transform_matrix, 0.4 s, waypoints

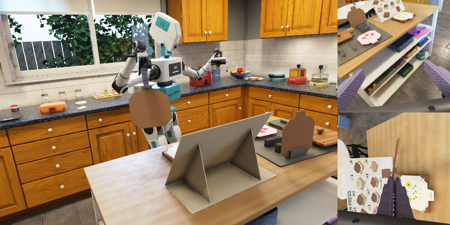R 365 -714 349, 45 -50 -74, -50 55 -67, 3. L 404 280 313, 28 -82 -50, -95 -30 -3, 128. Base. Camera 1020 -1626 535, -49 83 -28, 87 49 -6
right matrix: -0.739 -0.502 0.449 0.365 -0.674 0.548 -0.496 -0.714 0.003 -0.669 -0.743 0.349; gripper: 0.003
left matrix: 0.128 -0.953 0.275 0.404 -0.487 -0.302 -0.820 0.280 0.864 -0.029 -0.503 0.313; gripper: 0.128
base: 0.000 0.000 0.000

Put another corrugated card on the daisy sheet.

right matrix: -0.614 -0.439 0.656 0.437 -0.789 0.355 -0.501 -0.674 -0.013 -0.825 -0.564 0.237; gripper: 0.000
left matrix: 0.127 -0.953 0.275 0.404 -0.487 -0.302 -0.820 0.280 0.864 -0.029 -0.502 0.313
base: 0.000 0.000 0.001
